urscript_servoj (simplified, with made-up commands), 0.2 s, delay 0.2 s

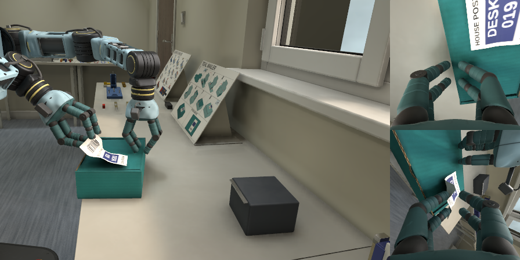R joints 82 42 -90 137 33 -93 92, 462 -90 140, 75 2 -66, 66 1 75, 16, tips 18 -18 131, 19 15 131, -19 15 131, -19 -17 131. L joints 94 1 -101 49 100 -85 48, 569 6 88, -1 0 -100, -100 -1 1, 13, tips 19 13 131, 19 -16 132, -19 -15 131, -19 14 131. Torso joints 550. Base. Camera 761 -758 397, -6 95 -31, 99 8 6
right: servoj([1.4282, 0.7303, -1.5733, 2.3835, 0.5715, -1.6246, 1.6099])
right: rq_move(218)
right: set_thumb([0.018, -0.018, 0.131])
right: set_index([0.019, 0.015, 0.131])
right: set_middle([-0.019, 0.015, 0.131])
right: set_ring([-0.019, -0.017, 0.131])
left: servoj([1.6425, 0.0157, -1.7571, 0.8611, 1.7523, -1.4774, 0.8413])
left: rq_move(225)
left: set_thumb([0.019, 0.013, 0.131])
left: set_index([0.019, -0.016, 0.132])
left: set_middle([-0.019, -0.015, 0.131])
left: set_ring([-0.019, 0.014, 0.131])
set_torso([0.550])
set_base([0.000, 0.000, 0.0000])

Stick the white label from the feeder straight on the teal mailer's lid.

right: servoj([1.4845, 1.0293, -1.4829, 2.4535, 0.8055, -1.5005, 1.4277])
right: rq_move(217)
right: set_thumb([0.019, -0.018, 0.131])
right: set_index([0.019, 0.014, 0.131])
right: set_middle([-0.019, 0.016, 0.131])
right: set_ring([-0.019, -0.017, 0.130])
left: servoj([1.6357, 0.0134, -1.7614, 0.8547, 1.7479, -1.4699, 0.8372])
left: rq_move(224)
left: set_thumb([0.018, 0.015, 0.131])
left: set_index([0.019, -0.015, 0.131])
left: set_ring([-0.019, 0.015, 0.131])
set_base([0.000, 0.000, -0.0005])
